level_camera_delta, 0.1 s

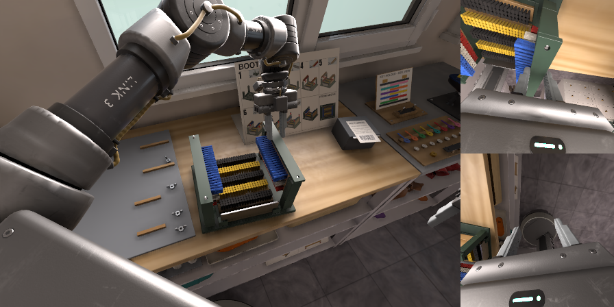R 424 404 150, 0 100 0, 66 0 -75, 68. L 135 449 465, 11 89 -44, 97 0 24, 29. Base. Camera 630, 0 76 66, 100 0 0

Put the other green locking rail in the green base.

R500500500 L500505500500500500471
